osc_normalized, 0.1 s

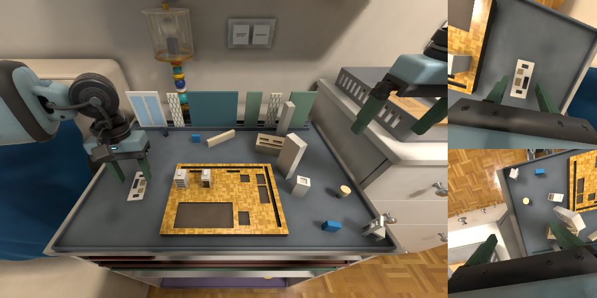R 474 -320 200, 0 0 -100, 0 100 0, 110. L 466 230 46, -18 -2 -98, -11 99 0, 56. Base. Head 0 45. Camera 223 0 392, 71 0 -71, 0 -100 0

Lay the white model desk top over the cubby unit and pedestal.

[0.000, 0.000, 0.000, 0.000, 0.000, 0.000, -1.00, 0.000, 0.001, -0.044, 0.000, 0.000, 0.000, -0.02, 0.000, 0.000, 0.000, 0.000, 0.000]
